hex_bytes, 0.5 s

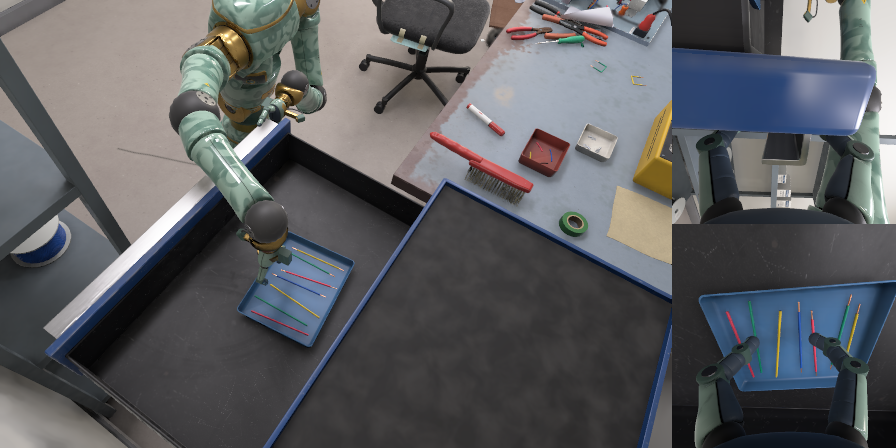R -68 781 383, 0 100 0, 44 0 90, 39, tips 0 -25 96, 0 25 97. L -115 751 703, -38 -1 -92, 0 -100 0, 46, tips 0 29 96, 0 -28 97. Camera 848, 6 84 53, 100 -7 0

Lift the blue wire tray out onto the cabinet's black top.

8B144681885547D7F8862800800800800800800800800800800800800725800800800800800800
